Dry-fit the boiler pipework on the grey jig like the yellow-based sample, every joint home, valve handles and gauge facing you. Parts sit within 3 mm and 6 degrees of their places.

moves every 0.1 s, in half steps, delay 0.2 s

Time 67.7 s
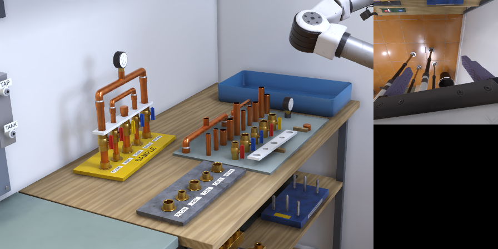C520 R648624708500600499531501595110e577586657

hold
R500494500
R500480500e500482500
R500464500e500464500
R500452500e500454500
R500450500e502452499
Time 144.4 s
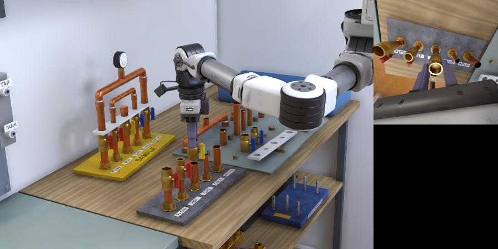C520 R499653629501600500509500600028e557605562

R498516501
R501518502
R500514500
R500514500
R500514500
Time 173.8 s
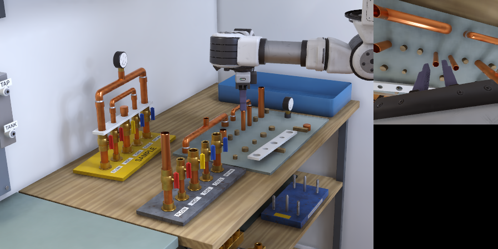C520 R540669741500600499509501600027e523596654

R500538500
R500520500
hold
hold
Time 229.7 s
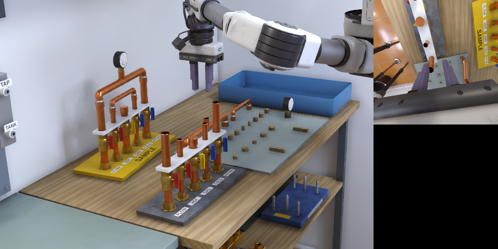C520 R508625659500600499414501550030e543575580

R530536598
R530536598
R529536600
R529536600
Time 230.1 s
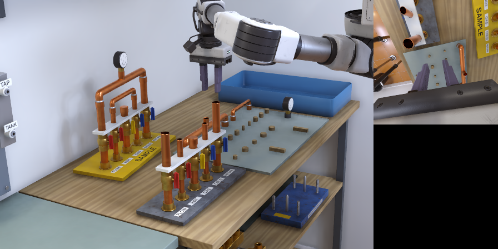C520 R514632681500600498414501550030e532576596

R532536600
R532536600
R529536600
R529536600
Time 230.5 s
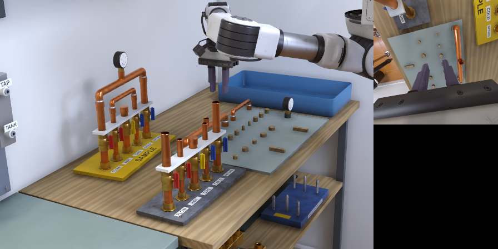C520 R521641705500600498414501550030e525578616

R530536598
R530536598
R530536598
R530534601
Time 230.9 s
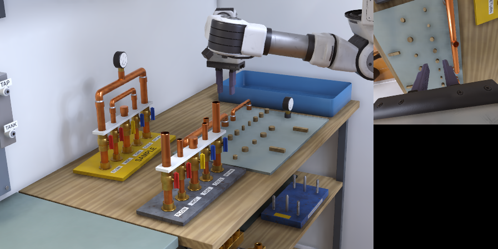C520 R526648724500600498414501550030e522583638

R530536601
R529536600
R529536600
R529534600
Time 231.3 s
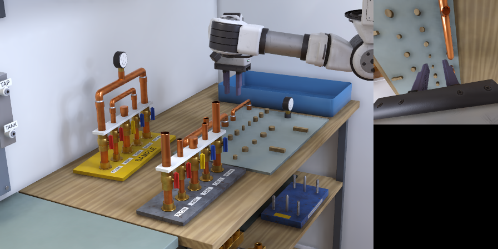C520 R533656746500600498414501550030e526588660

R529536600
R529536600
R529536597
R525538590
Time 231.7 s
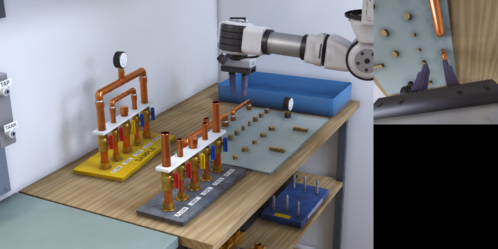C520 R540665770500600498414502550030e535594682

R518538569
R510534542
R503522519
R500508506
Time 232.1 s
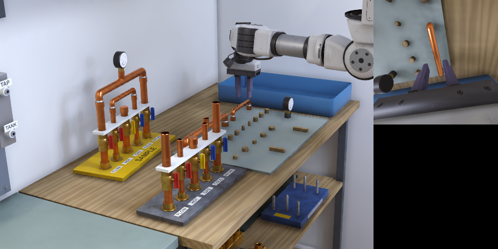C520 R544673784500600497414502550030e547601697

hold
hold
R500500500
R500504500
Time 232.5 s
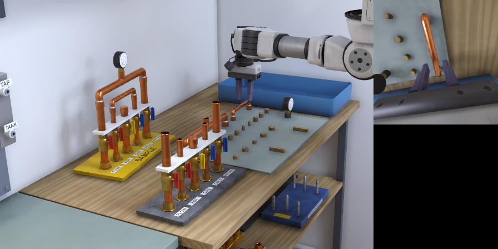C520 R544675785500600498414501550030e547601697

R500522500
R500540500
R500542500
R500530500
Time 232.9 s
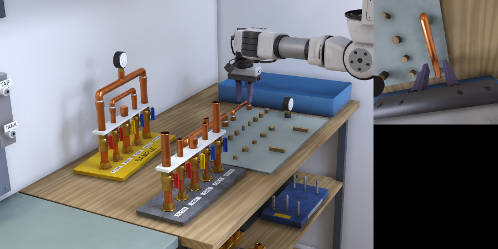C520 R544679785500600498414501550030e548604698

R500516500
hold
hold
R500500500500500500469
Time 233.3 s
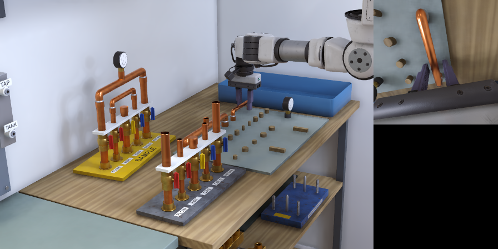C520 R544683785500600498414501550030e549606698

hold
hold
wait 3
R500496500
R500480500
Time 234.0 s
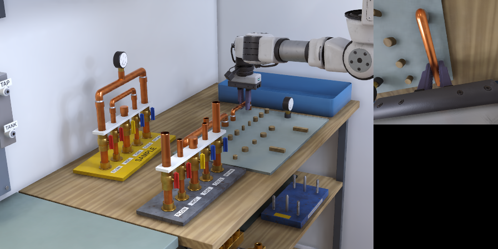C520 R544683785500600498414501550014e549606698

R499458498
R495438486
R491426468
R485428444
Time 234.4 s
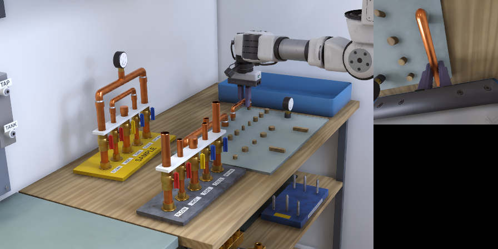C520 R544676784500600498414501551014e546601696

R480436422
R475446408
R472454402
R470462399
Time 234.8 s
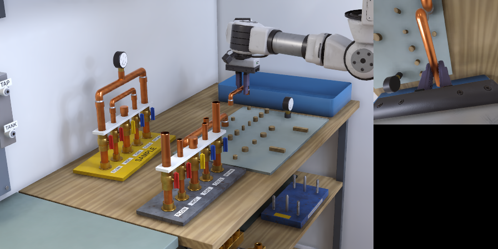C520 R540661769500600499414500550014e534592681

R471466398
R471468398e466482397
R471470398
R468470397
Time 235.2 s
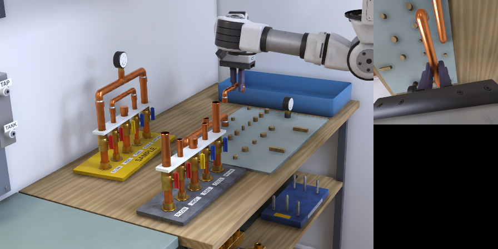C520 R535654750500600499414500551014e525586659

R468468397
R470470396
R471470398499500498500
R470468399
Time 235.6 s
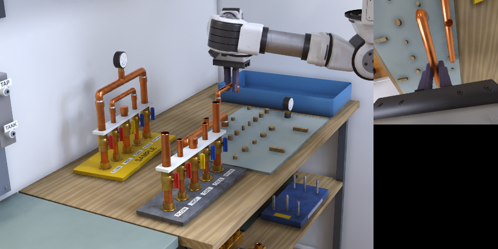C520 R528647728500600499414500551014e523582636

R470468399
R470468399
R470468399
R470468399
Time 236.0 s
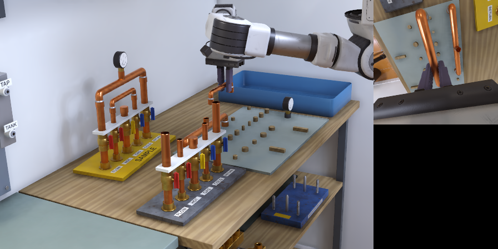C520 R521640703500600499414501551014e526578614

R470470399
R470468399
R470468399
R470468399
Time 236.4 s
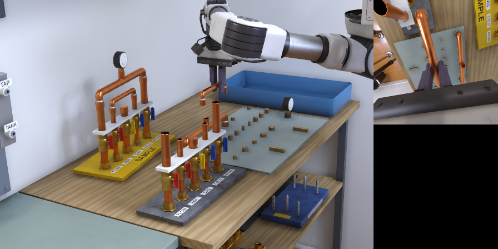C520 R516634684501600499414501551014e533576594

R470470399
R468474397
R468478397
R471492400
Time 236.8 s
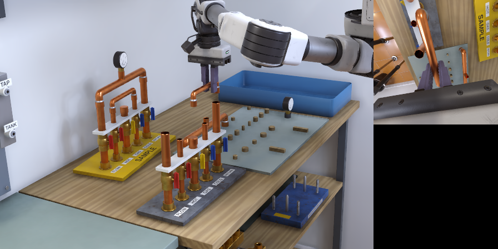C520 R509626659501600499414501551014e544575578

R472508407
R477530425
R482548446
R491552471
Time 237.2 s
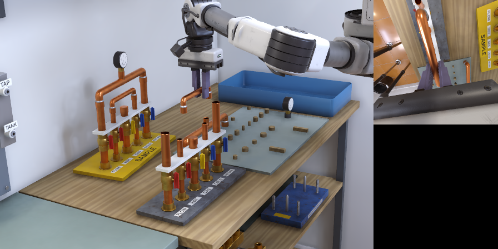C520 R504627641501600499414501551014e554579567

R498546489
R500528497
hold
hold
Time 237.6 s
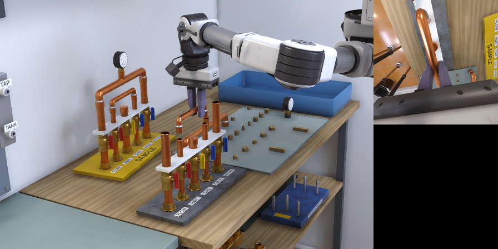C520 R503637636501600499414502551014e556584564

hold
R501504502500500503500
R501510502
R500514500
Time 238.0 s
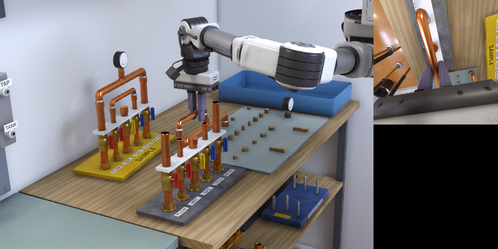C520 R503638636500600499414500551014e556584564

R499512498
R500510500
R500508500
R500506500
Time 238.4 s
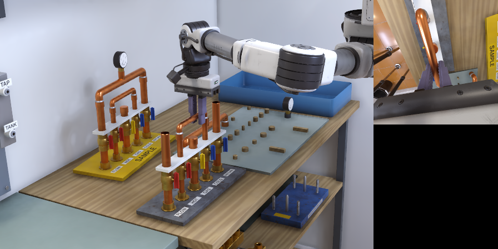C520 R503641636500600499414500550014e556585564

hold
hold
hold
R500506500
R500514500
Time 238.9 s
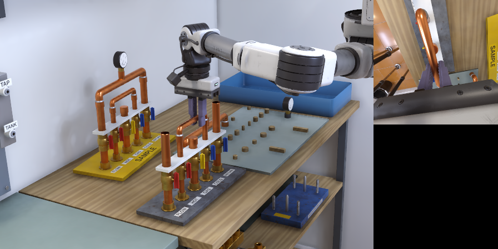C520 R503641636500600499414500550014e556585564

R500516500501500502500
R500514500
hold
R500506500
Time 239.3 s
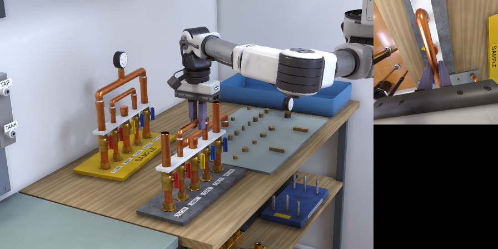C520 R503644636499600500414499550014e556587563

hold
hold
R500506500500500500514
hold
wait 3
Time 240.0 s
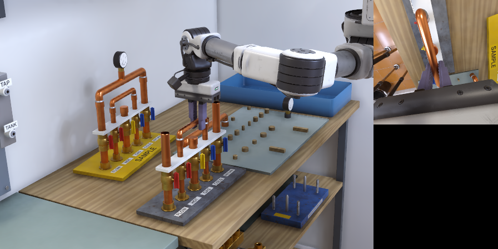C520 R503644636499600500414499550014e556587563

hold
R500496500
R500476500
R500452500
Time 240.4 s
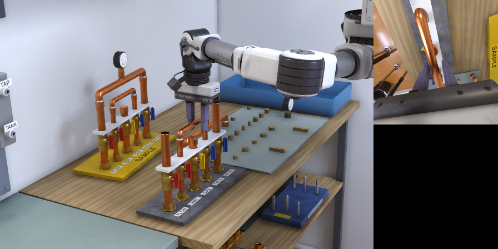C520 R503645636499600500414499550028e556587563

R501434507
R503430519
R502444541
R503464564499500498510
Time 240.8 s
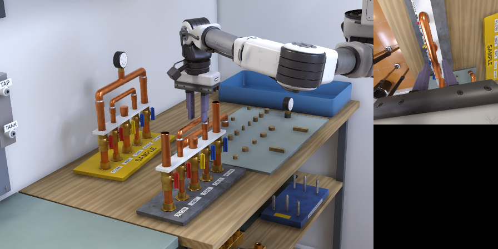C520 R503634637499600500414499550028e556581565

R506492585
R508514600
R507532605
R506540604
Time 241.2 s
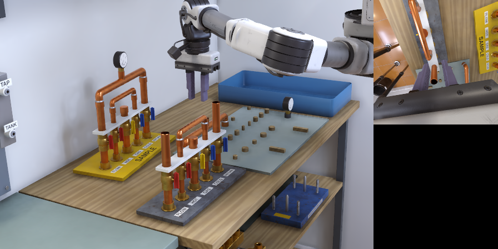C520 R503628652500600499414500550030e545577576

R508546603502502499500e444522576
R508546600e448526577
R508546600
R506548601
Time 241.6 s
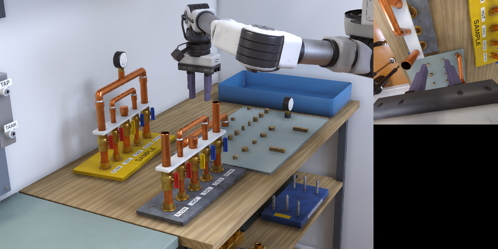C520 R505637674500600499414501551038e533581592

R506548601
R506548601
R508550600
R508552597500500500500
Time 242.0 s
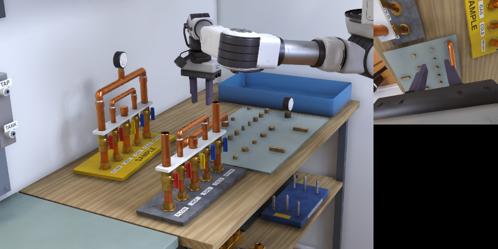C520 R506647696500600499414501551038e525586612

R505558591
R505560581
R503554555
R501544526
